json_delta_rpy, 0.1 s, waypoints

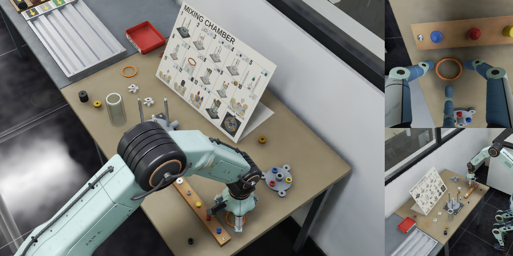R 498 -146 24, 0 0 -100, 75 66 0, 67, tips 0 -41 147, 36 21 147, -36 21 147. Base. Camera -10 -431 1235, 45 39 -81, 65 -76 -1

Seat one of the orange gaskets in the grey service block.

{"arm": {"position": {"x": -1.1, "y": 0.4, "z": -7.3}, "rotation": {"roll": -0.1, "pitch": 0.0, "yaw": 0.0}, "grip": 0.36, "thumb": {"thumb_x": 0.0, "thumb_y": 9.9, "thumb_z": 0.1}, "index": {"index_x": -6.7, "index_y": -4.4, "index_z": 0.1}, "middle": {"middle_x": 6.7, "middle_y": -4.4, "middle_z": 0.1}}}
